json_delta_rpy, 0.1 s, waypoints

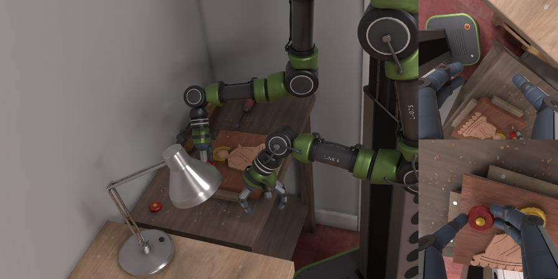R 415 -313 87, -1 -2 -100, -33 -94 2, 34, tips 0 -39 145, 12 11 146, -12 14 146. L 336 28 160, -1 -1 -100, 99 -17 -1, 75, tips 0 47 145, 12 -45 147, -12 -45 146. Base. Camera 631 1034 1275, -14 -77 -63, -94 30 -16

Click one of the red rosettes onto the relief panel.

{"right": {"position": {"x": 3.7, "y": -4.9, "z": -23.9}, "rotation": {"roll": -0.2, "pitch": -0.2, "yaw": 0.2}, "grip": 0.16, "thumb": {"thumb_x": 0.0, "thumb_y": 14.1, "thumb_z": -2.2}, "index": {"index_x": 0.0, "index_y": -10.0, "index_z": -4.5}, "middle": {"middle_x": 0.0, "middle_y": -9.3, "middle_z": -4.1}}, "left": {"position": {"x": -0.5, "y": -0.3, "z": 0.1}, "rotation": {"roll": -0.5, "pitch": 0.0, "yaw": -0.1}, "thumb": {"thumb_x": 0.0, "thumb_y": -0.3, "thumb_z": 0.0}, "index": {"index_x": 0.0, "index_y": -0.1, "index_z": -0.1}, "middle": {"middle_x": 0.0, "middle_y": -0.5, "middle_z": -0.7}}, "base": {"forward": 0.5, "left": 0.1, "turn_left": 0.0}}
